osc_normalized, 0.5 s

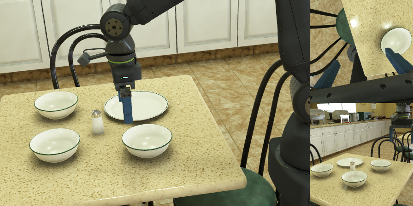R 455 -148 969, 0 0 -100, 0 -100 0, 110. Camera 543 998 1565, -13 -88 -46, -98 17 -5

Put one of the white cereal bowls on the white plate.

[0.121, -0.099, -0.099, -0.080, -0.029, 0.131, -0.21]
